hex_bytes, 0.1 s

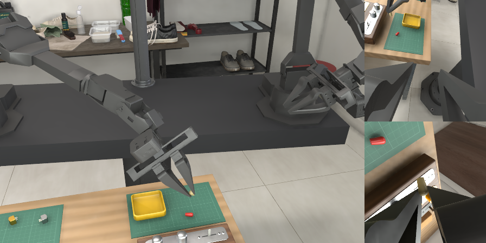R 11 443 491, 57 71 -42, 82 -54 21, 8. L 236 338 637, -81 58 -8, -10 0 99, 27. Camera 538, 0 50 86, 100 1 0

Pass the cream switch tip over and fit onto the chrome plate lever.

7D98038257F67C171BFFF800800800800800800964
